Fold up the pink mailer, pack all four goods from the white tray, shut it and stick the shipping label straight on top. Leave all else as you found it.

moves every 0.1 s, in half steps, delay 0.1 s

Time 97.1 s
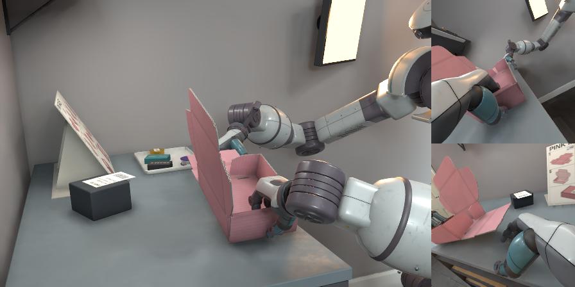C513 R509599567527570433407500463052t521522653i530594654m505595655e583605700 L523601482483588544533547418004t521450651i530427653m506425654e642602427

L498498504488500495500t502485494i500514495m500507497
L497498506475500491500t501495498i500505498m500502499
L499496508471500489500t500501500i500499500m500499500
L499498508471500489500
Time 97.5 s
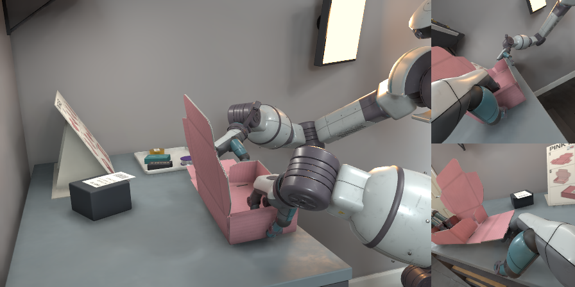C513 R509599567527570433407500463052t521522653i530594654m505595655e583605700 L523601482487593533535536413005t521451651i530427654m506425654e639599426

L499498506471500489500i500499500m500499500
L499498506471500489500t500501500i500499500m500499500
L499498508471500489500t500502500i500497500m500497500e466462501
L497498508471500489500t500510500i500492500m500492500
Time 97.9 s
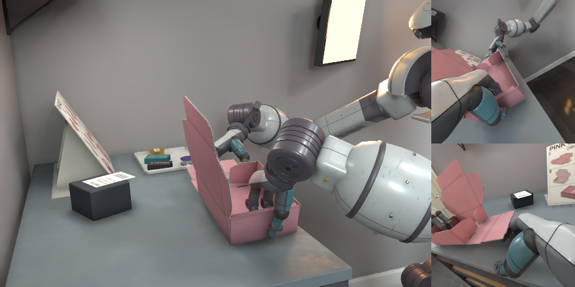C513 R509599567527570433407500463052t521522653i530594654m505595655e583605700 L523601483495599513537514408009t521453652i530424654m506423654e633592426

L497498506471498489500t500517501i500487500m500488500
L497500508471498489500t500523501i500482500m500484500
L494504517479500492500t500520501i500480500m500484500
R500500500500498502500 L489512529486500495500t500510501i499481500m500492500
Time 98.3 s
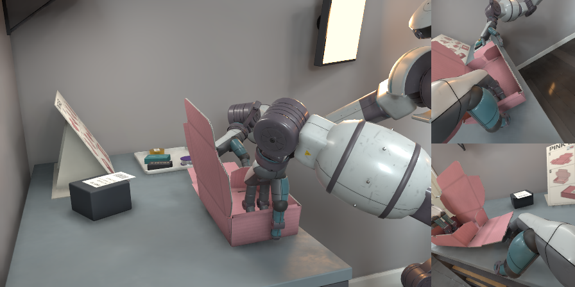C513 R509599567527570433407500463052t521522653i530594654m505595655e583605700 L523601484503600492537491408042t521472653i530411653m506409654e626585427

R498496502499488510500 L489522525t500502500i499485500m500496500
R493492505496478518500i500501500 L492524519496500498500
R494486503496472522500i500501501 L497526510i500490501m500499501
R494482497496470522500 Li501494502
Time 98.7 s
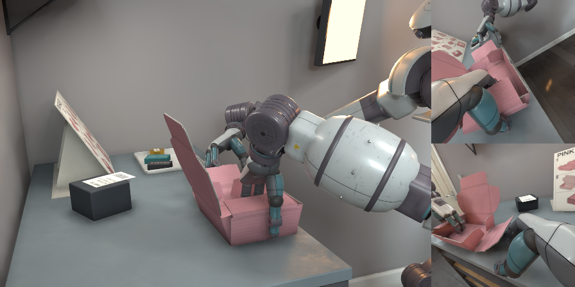C513 R509598568528571435412491453053t521522653i530594654m505595655e583605700 L521601488505599488537487408054t521478653i529403652m506404654e621585430

R495480493496470522500i500500501 Li501502502m500502501
R493480491496470522500i500499500e484498482 Lt501500501i501503502m500502501
R491480489498472524500 Lt501493500m500501500
R489480487498472524500 Lt501484498i500507500m500502499
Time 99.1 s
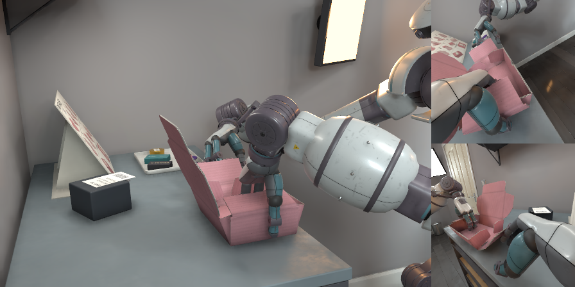C513 R508594568529574439425478438053t521522653i530595655m505595655e581605697 L521601489504599489537488408053t521479653i529405653m506406654e621585430

R490482483496470522500 Lt502478496i500510499m500504499
R488482481496470522500 Lt501484497i500508499m500503499
R488484479498472522500 Lt501488498i500508500m500503500
R490484479498472522500 Lt501493499i500504500m500500501
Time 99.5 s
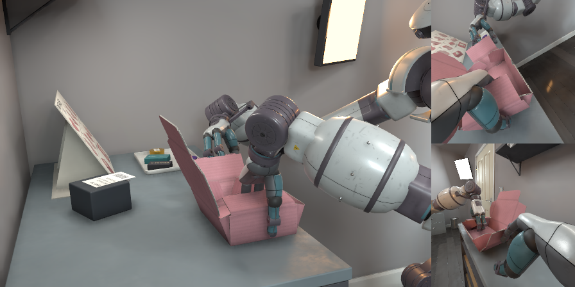C513 R506589564528578444448463423052t521522653i530594655m505595655e576606689 L521601489505599489538488408043t521472653i529408653m506410653e621585430

R490484477496472522500 Lt501496500i500502501m500499501
R489484473496470522500 Lt500497500i500500501
R489486471498470522500 Lt500498500i500499501m500498500
R489486469498472522500 Lt500499500i501498501
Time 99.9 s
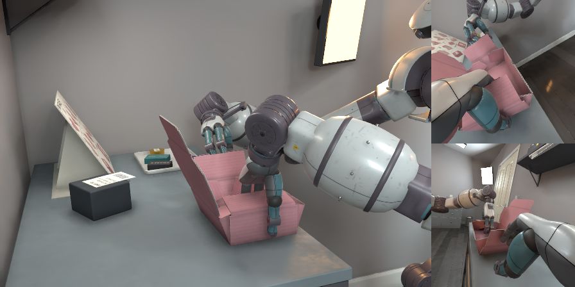C513 R505586561527580447469455416052t521522653i530593655m505595655e569606679 L521601489505599489538488408044t521474653i529409653m506409654e621585431

R489490469498472522500 Lt500499500m500498500
R489490467498472522500 Lt500499500i501497501
R489492467498472522500m501500499 Lt500499500
R492492465498472522500 Li500497501
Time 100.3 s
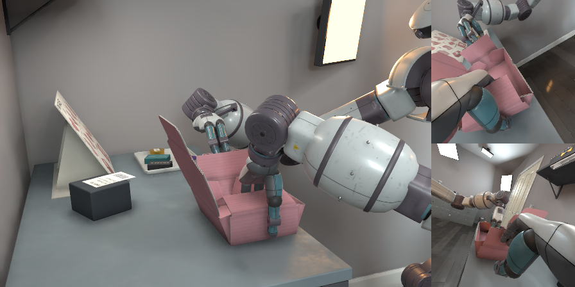C513 R503583554524583450496450414052t521522653i530594655m505594655e563603668 L521601489504599489538488408046t521475653i530409653m506408654e621585430

R492494465498470522500 Lt500499500
R492496463498472522500
R499496456498478518500e477478453 Lt501500500
R505498448499484514500m500501501e482482458
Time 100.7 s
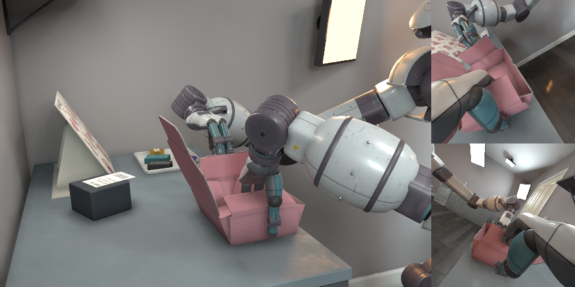C513 R501581546520586453525449418052t521522653i530594655m506593654e557599656 L521601489504599489538488408047t521476653i529408653m506408654e621585430

R512506445e492496465
R516520445502496502500m500502501e497506472 Lt500499500
R517536451506498503500i500501500
R514546457512500505500
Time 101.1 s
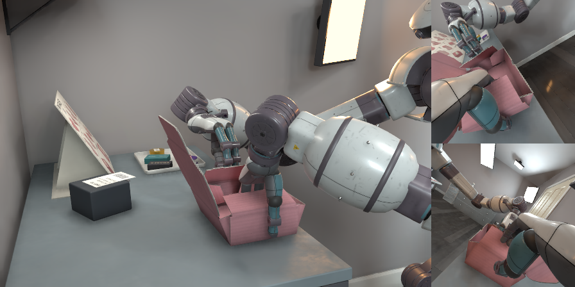C513 R505583536518587454533451419051t521522653i530592655m506593654e555598648 L521601489504599489538488408048t521476653i529409653m506408654e621585431

R509548469521502508500i500502500
R504542480529500509500
R501540488523500506500i500501500m499504502
Rm499504502 L498524496496502498500
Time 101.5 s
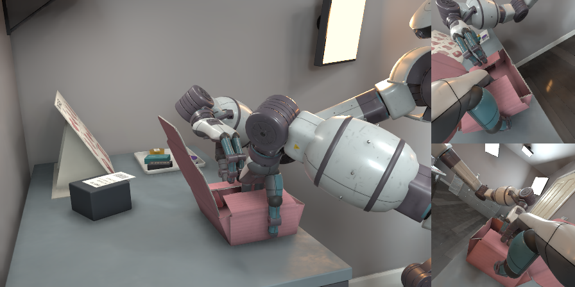C513 R506587532513593466535463414051t521522653i529594654m506592653e553595645 L521601489504599489538488408048t521477653i529409653m506408654e621585431

Rm500505503
hold
Ri501500501m500505504 L498522496t501499500m500499501
R501536490m500506504 L498514498498500500500t501504500i501492502m500495501
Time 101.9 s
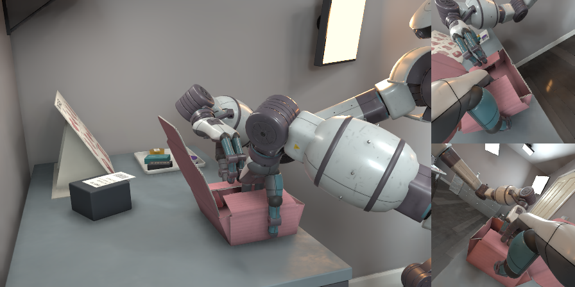C513 R506587532513593465535463414051t521522653i529594654m506592653e553595645 L521601489504599489537488408048t521476653i529409653m506407654e621585431

R501530492508500501500 L498504500502502500500t501512500i501486501m500488500
R501526494m500507504 L498498500508508501500t500517500i501481501m500483500
R501522494506500501500i501501501m499508504 L498494502514512503500t500515500i501483500m500486500
R501520494m499508505 L498486500523508508500t500511499
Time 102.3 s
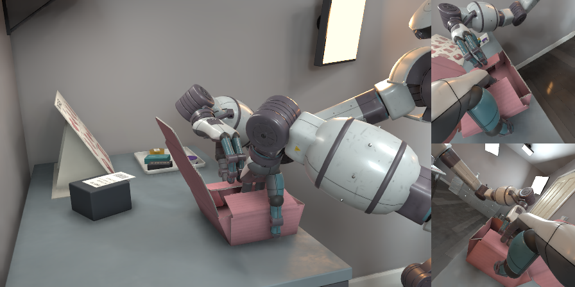C513 R506587532513593465534463414051t521522653i530594655m506592653e553595645 L521601489503600493535492406075t521489654i530394655m506394654e621586430

Rm499506503 L498482500531504511500t500507499i500498500
Rm499506503 L498480498535500512500
Ri499500499 L498478498535500512500t500502500e531522491
Rm500506503 L498478496535500512500t500499500
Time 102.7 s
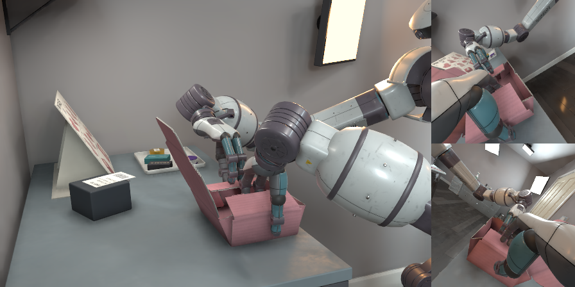C513 R506587532512593465535463414052t521522653i531594655m506594655e553595646 L521596490495599515532516407089t521499653i530389655m506389655e626590429

Rm500506503 L498478496537500512500
L499480494537500512500t500496501
L499478492535500512500t500495501
L501480490535500512500t500494501
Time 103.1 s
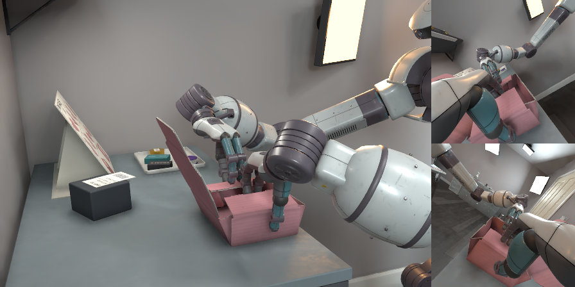C513 R506587531512593465535463414052t521522653i530594654m506594655e553595646 L521590490486590540529543414091t521501653i530390655m506389655e632597429

L501486488535500512500t500492501
L503490486535502512500t500492501
L503492488531502509500t500491501
L501496492520500504500t500491500
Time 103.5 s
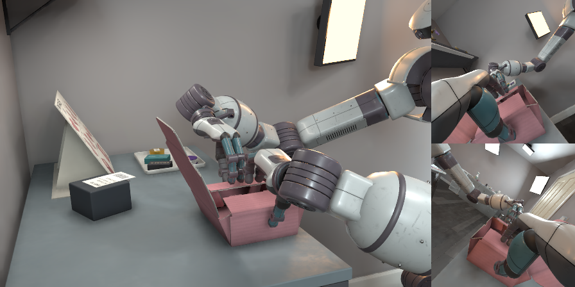C513 R506587531512593465535463414052t521522653i530594654m506594655e553595646 L522586489479578559525563426089t521499653i530390655m506389655e636605431

Lt501491500
Lt501491500
hold
Rm499506502
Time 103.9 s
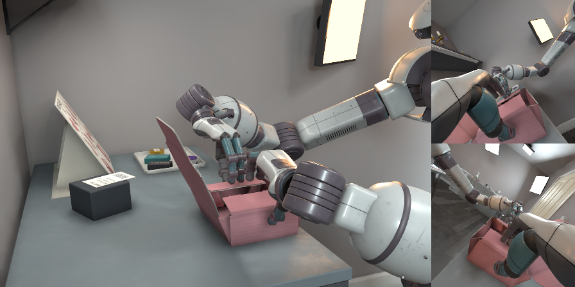C513 R506587532512593465535463414052t521522653i530594654m506594655e553595646 L522585488477572566524570432085t521495653i530390655m506389655e638609433

Lt500496500i500502500m500502500
L498504498504500502500t500499500i500505500m500505500
L499504494508500503500i500508500m500509500
L501508494t500499500i500510500m500510500e506506503
L501510494504502500500i500511500m500511500e506502501
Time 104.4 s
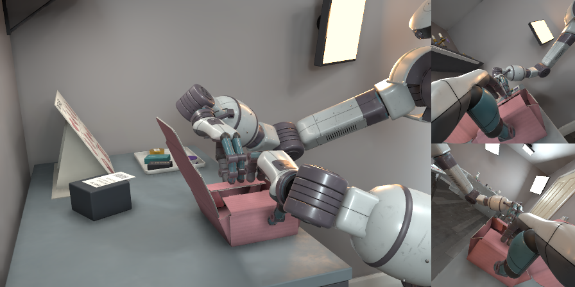C513 R506587532512593465535463414053t521522653i530594654m506595654e553595646 L522585487476570568523572434080t521495653i530394655m506394655e638610433

Rm500505503 L499510494t500495501i500501500m500499500
L499512494498500500500t501493501i500499500m500497500
L498512496494500497500t501489500i500501500m500499500
L498510498490500495500
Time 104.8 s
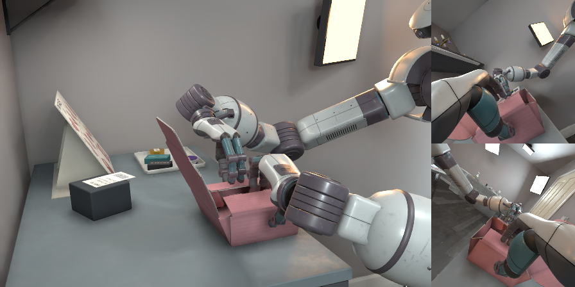C513 R506587532512593465535463414053t521522653i530594654m506595654e553595646 L523586486477569568522572434072t521492654i530400655m506399655e639610433

Rm500505503 L498506500483500494500
L500502504475500491500t500494500i500503500m500504500
L500498504473500489500t500494500i500503500m500504500
L500500504471500489500t500494500i500504500
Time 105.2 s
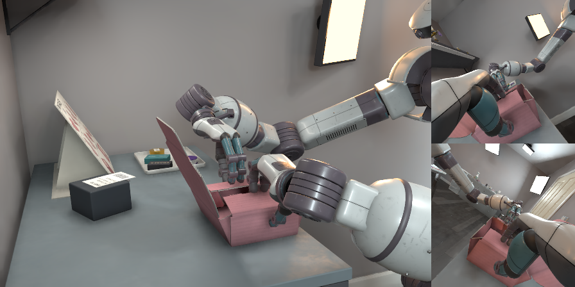C513 R506587531512593465535463414052t521522653i530594654m506595654e553595646 L523588486480578559525562426062t521485653i530404655m506401655e638605430

L497512506473500491500t500494499m500505499
L497518506479498494500i500504499m500506499
L498520504486500495500t500495499i500506499m500507499
Rm500504502 Lt500496500i500507499
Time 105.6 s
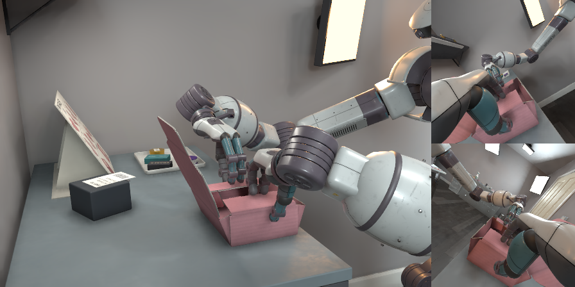C513 R506587532512593465535463414053t521522653i530594654m506595655e553595646 L523588487484588544528547416056t522479653i530404655m505401655e635598428

Lt500498500i500506499
Rm500503502
R500518496t500502500i500499500m500499501
R500510496502500500500t500501500i500500501m500499500 Li500506500
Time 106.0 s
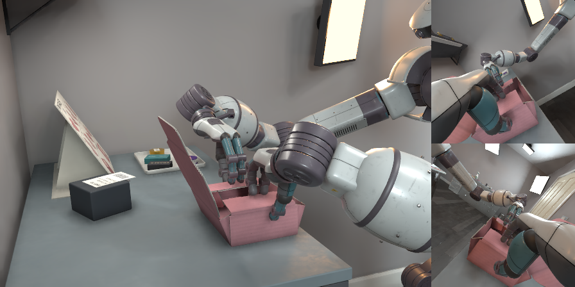C513 R506587532512593465534463414053t521522653i530594654m506595655e553595646 L523588487485589543528545416054t521477653i529405654m505401655e635598428

R500498500t500507499i500496500m500497499
R498476504502500498500t501517497i500489498m501494498 L498518496496500498500
R495450506502502498500t502526495i500483497m501491498
R495430508502510500500t501519496i500487497
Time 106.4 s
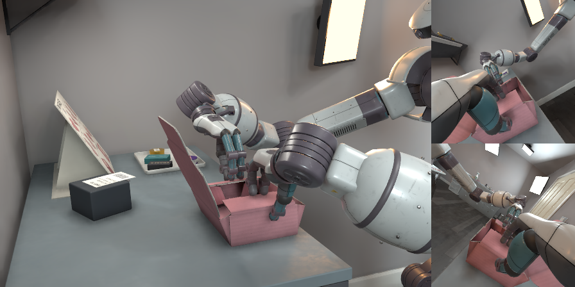C513 R506583532512593465534463414036t522533652i530587654m506590653e553594646 L523588487485589543528546416054t522477653i529404655m505401655e635598428

R495422508502518500500t499488503i500507502m500502502e486458519
R494424501502528498500m499506502e489460525 Le502494496
R493436493502534496500e492466523
R489450487502536498500i500503500m500502500 Lm501508499
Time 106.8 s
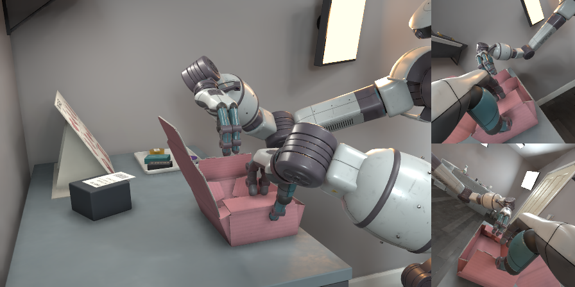C513 R505567533508593465520465409040t522529653i530589655m506590655e550586649 L523588487485589543528546416054t522477653i529404655m505401655e635597428

R488464483504536498500t500498500
R486472478504536498500
R486476476502538498500
R487478474502538498500
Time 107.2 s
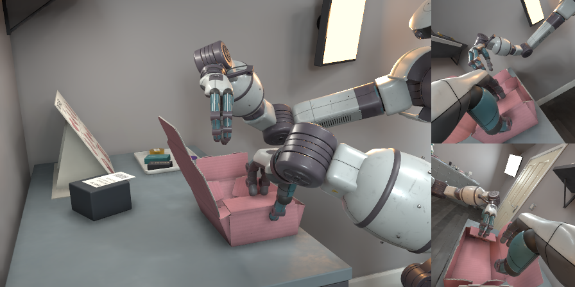C513 R503559529500595467494468406045t521526654i530590654m506591654e549580652 L523588487485589543528546416054t522477653i530404655m505401655e635597427

R485482474502536498500
R485480472502536500500
R485482472504536500500
R485480474504536498500
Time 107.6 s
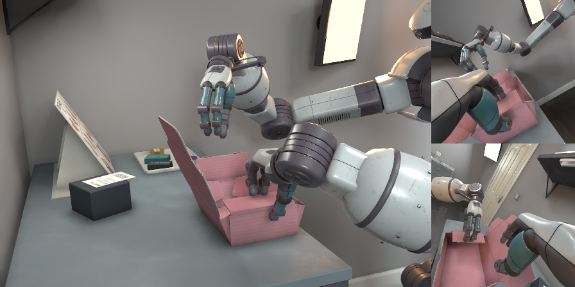C513 R500554524493595470468470410045t521526654i530590654m506591654e547575651 L523588487485589543528546416054t522477653i530404655m505401655e635597427

R485480474504538498500
R487482473504538498500
R487482471504536500500
R485480472504536500500e491460467
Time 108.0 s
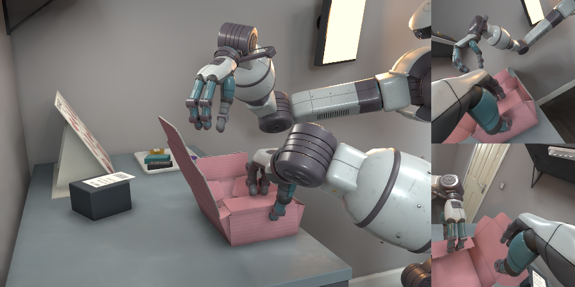C513 R497550519487596476444473422045t521525654i530590654m506591654e545568646 L523588487485589543528545416054t522477653i530404655m505401655e635597427

R485482472504536498500e492456465
R485480472504536498500e492460457
R485482470506536499500e493462447 Lt500499500
R485482470506538499500e496458445
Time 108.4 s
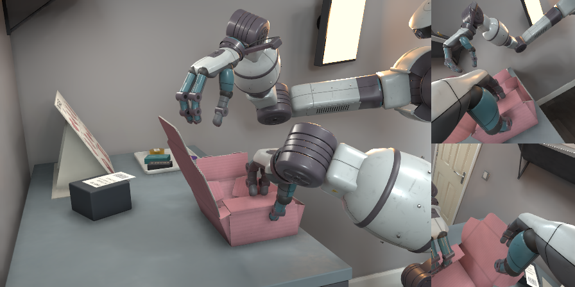C513 R493545514483597482425476439045t521525654i530590654m506591654e544560638 L523588487485589543529545416054t522477653i529404655m506401655e635597428

R487484473504536498500
R492490483504522500500
hold
Lt500499500
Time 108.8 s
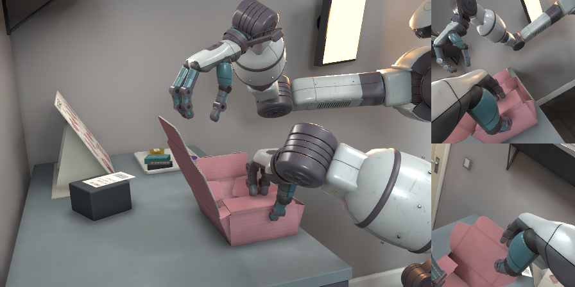C513 R491542510481597489413478455045t521525654i530590654m506591654e543552627 L523588487485589543528546416053t522476653i529404655m506401655e635597428

Lt500498500i500508499m500509499
L498516498t500499500i500507499m500508499
hold
R496504496
